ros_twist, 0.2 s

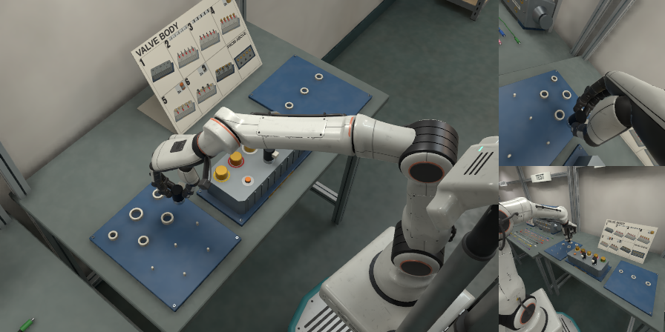R 559 362 126, 0 1 -100, 83 56 1, 22, tips 22 43 176, 34 86 178, 9 87 177, -14 61 79, -31 59 72. Base. Camera -111 679 1224, 45 -38 -81, -64 -77 0

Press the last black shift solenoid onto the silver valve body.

twist: {linear: {x: -0.018, y: -0.059, z: 0.014}, angular: {x: 0.00, y: 0.00, z: -0.72}}
gripper: {position: 0.007}
thumb: {thumb_x: 0.000, thumb_y: 0.000, thumb_z: 0.000}
index: {index_x: 0.000, index_y: 0.000, index_z: 0.000}
middle: {middle_x: 0.000, middle_y: 0.000, middle_z: 0.000}
ring: {ring_x: 0.000, ring_y: 0.000, ring_z: 0.000}
little: {little_x: 0.000, little_y: 0.000, little_z: 0.000}
cmd_vel: {linear: {x: 0.000, y: 0.000}, angular: {z: 0.00}}
